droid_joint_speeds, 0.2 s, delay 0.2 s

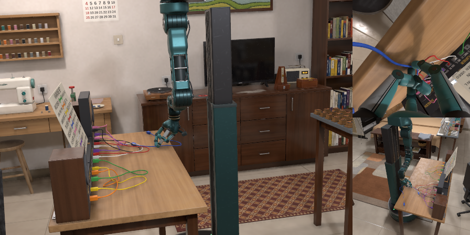R joints 84 -20 104 2 -84 -109, 191 -155 12, 61 28 -74, 67 31 67, 16, tips 0 29 105, 8 5 153, -9 5 153. Torso joints 792. Base. Camera 183 1848 628, -4 -97 -23, -100 6 -5

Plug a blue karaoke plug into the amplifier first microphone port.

[0.17, -0.03, 0.24, 0.00, -0.22, -0.17, 0.99, 0.000, 0.000, 0.000, 0.000, 0.000, 0.000, 0.000, 0.000, 0.000, 0.000, 0.000, 0.000, 0.00]
